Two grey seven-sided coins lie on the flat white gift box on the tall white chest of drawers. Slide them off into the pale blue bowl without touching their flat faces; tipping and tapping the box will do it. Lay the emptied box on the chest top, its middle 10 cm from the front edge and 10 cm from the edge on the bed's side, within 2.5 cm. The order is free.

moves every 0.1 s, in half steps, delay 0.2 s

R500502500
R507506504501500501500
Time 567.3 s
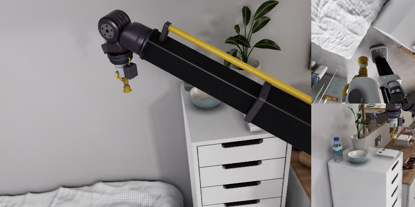C532 R465615455499600501569500573040e486578445

R517512508501500504500
R537524517503502506500
R558536526504504507500
R575546535504506507500
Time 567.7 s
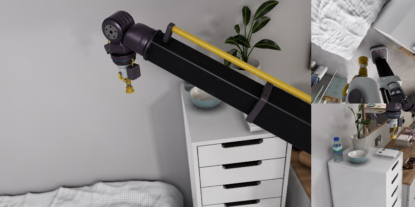C532 R469617457496600502569501572040e491581446

R584550538501508504500
R587552540500510503500
R585554539500512500500
R587554540500514500500
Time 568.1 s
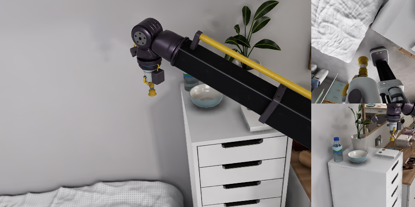C532 R486627465493600504573503568040e509590452

R587552540500516500500
R587550540499518499500
R588550542500520497500
R587550540500520497500
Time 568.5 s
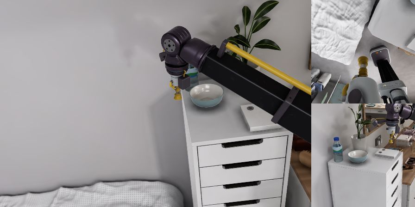C532 R505638474493600504581503559040e527601458

R588550539497522497500
R587548540497522497500
R587548540497520497500
R587550540497520497500
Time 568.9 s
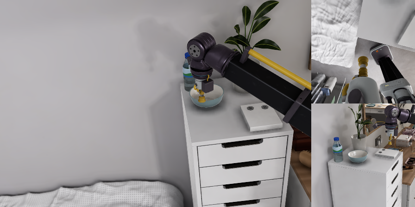C532 R524649482496600503589502545040e543610465

R588548542496520496500
R588546542497518497500
R589548540499516496500
R589548540499514496500
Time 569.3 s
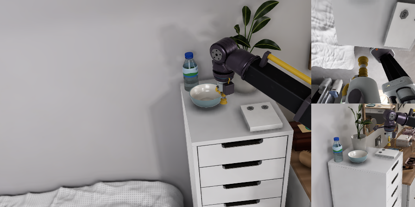C532 R543659491498600501595501532040e560619473

R588546542499512499500
R587548540500510500500
R587550540500508500500
R575552535499506499500
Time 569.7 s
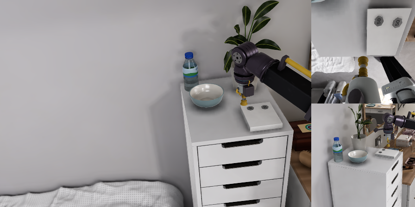C532 R562669500499600500597500523040e576628481

R562554528
R541546518501500499500
R520534508
R506520503
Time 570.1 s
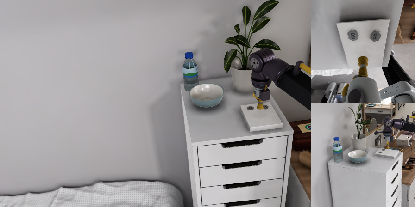C532 R576679506500600500598500521040e588638485

R501508501
hold
R500502500
hold
hold
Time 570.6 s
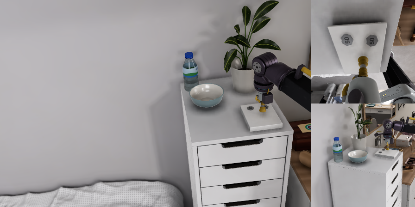C532 R576682506500600500598500521040e589640486

hold
R500504500
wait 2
R497502500
R493510501
R487520502
R490522501
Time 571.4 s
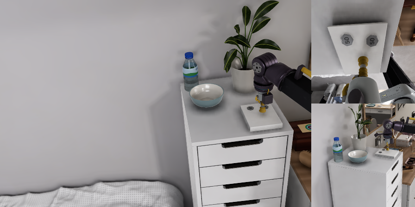C532 R576682506500600500598500521040e588641486

R497518500500500500460
R500512500
R500508500
hold
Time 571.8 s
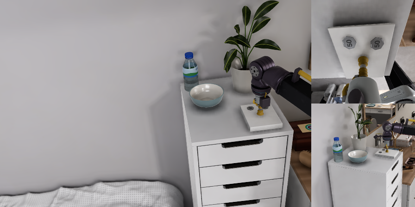C532 R575686507500600500598500521040e587643486

hold
R500492497
R499478493
R487458487500502500500
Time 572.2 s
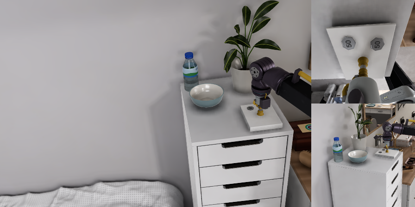C532 R575686507500600500598500521000e587643486

R467442485500504500500
R438438489500508500500
R415446501500514500500
R401458512500522500500
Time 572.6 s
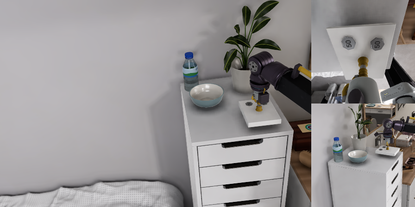C532 R570676504500600500598500518000e581633484

R398470523500526500500
R400478536500530500500
R400486545499532501500
R404492554500532503500
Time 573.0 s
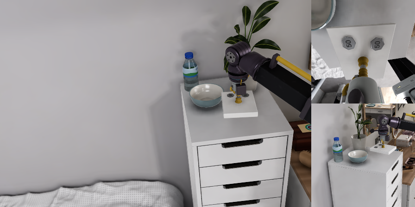C532 R549667507501600500600499502000e560626490

R407496560503532503500
R410498566503530506500
R417500570504524507500
R421502574504518510500
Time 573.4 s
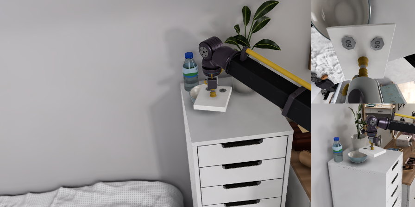C532 R528666520499600501597501478000e542624503

R424506574504512510500
R435508566504506507500
R449508554503502506500
R466506540
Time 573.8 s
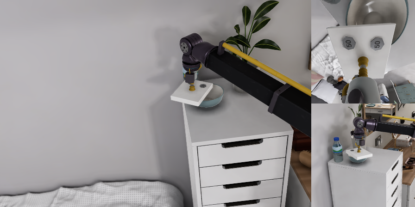C532 R511666535493600504594508466000e529625517

R480504526501500501500
R492502511
hold
hold
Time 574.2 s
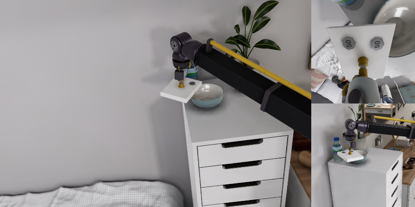C532 R504667543491599505593510466000e524625522

R503498497504500507500
R504494496509500514500
R507488496513500521500
R508486497516500527500
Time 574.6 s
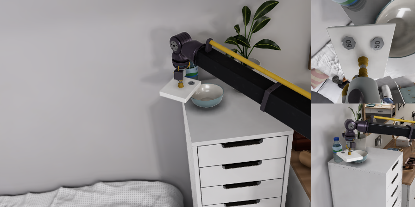C532 R504667543488599507593514466000e527625520

R510486496516500527500
R510488496514500525500
R508490494513500524500
R508492494514500523500
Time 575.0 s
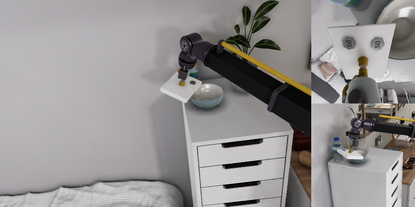C532 R506664542470594518589534469000e537626514

R508492494513500521500
R508492494511500520500
R506494497510500515500
R504498499506500511500
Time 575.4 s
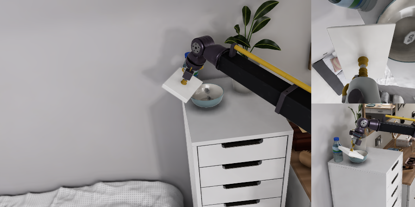C532 R508662541455585526581551473000e545628509

R501500499503500506500
hold
hold
R504502487499494493500
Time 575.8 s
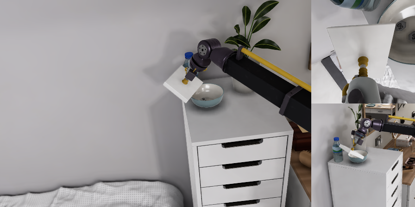C532 R508661541449581530578558475000e548629507

R508504472497488486500
R511504457494482480500
R515506448493478476500
R518508445493476473500
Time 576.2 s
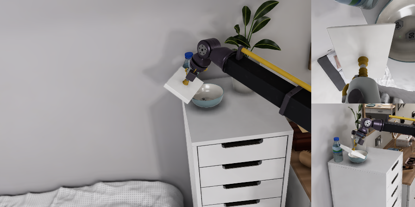C532 R509662537453585526583552479000e547627505

R519508440493476473500
R522508438493476473500
R526508436493478473500
R531512435493476473500
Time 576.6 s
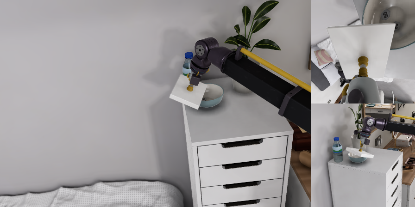C532 R513663524467593514594534492000e545625498

R535516433494476472500
R543524433494478472500
R548534437493478473500
R548552457493480479500
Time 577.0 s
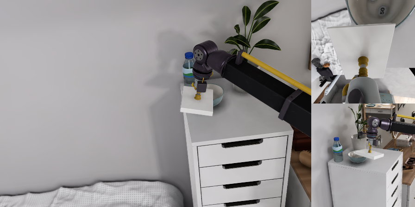C532 R520666510485599505599514508000e544626489

R542566486496486484500
R530568507497492492500
R514558517
R504542516
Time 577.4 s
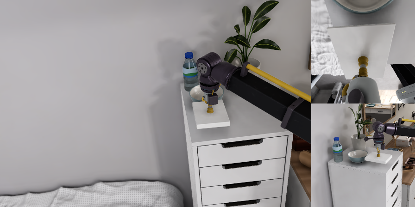C532 R530678503500600500598500520000e547637486

R501524510
R500512506
R500508503
hold
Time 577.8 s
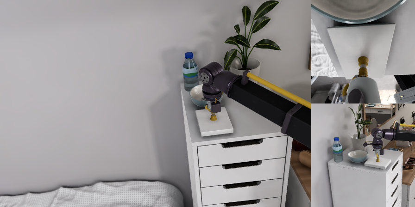C532 R531685506500600500598500521000e548642488

hold
R500504500500500500530
hold
hold
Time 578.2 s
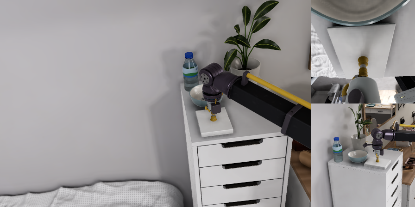C532 R531686506500600500598500521000e548643488

hold
hold
hold
R500496500
R501484499
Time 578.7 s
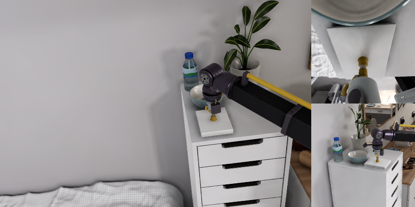C532 R531686506500600500598500521040e548643488

R506462494
R513438487
R521428479
R529432467
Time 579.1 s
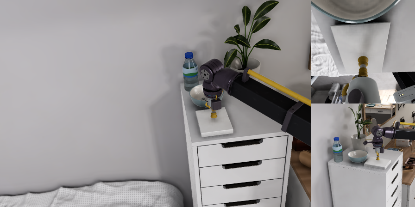C532 R532678505500600500598500521040e549635487

R529446467
R522464474
R514482486
R506496494
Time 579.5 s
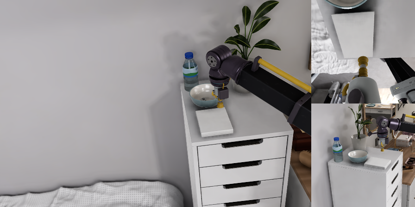C532 R538666498500600500598500521040e554625481

hold
hold
hold
hold
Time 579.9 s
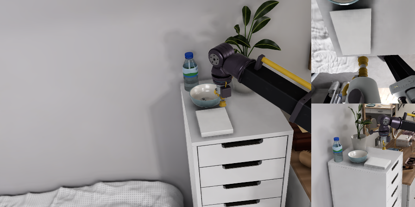C532 R539665498500600500598500521040e555624480

hold
hold
hold
hold
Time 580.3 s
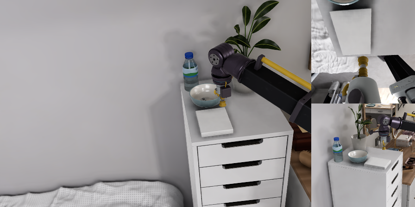C532 R539665498500600500598500521040e555624480

hold
hold
hold
hold
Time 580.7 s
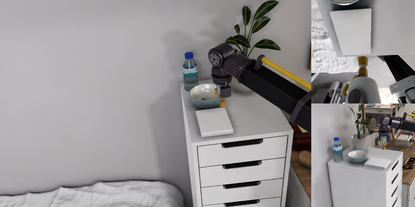C532 R539665498500600500598500521040e555624480

done
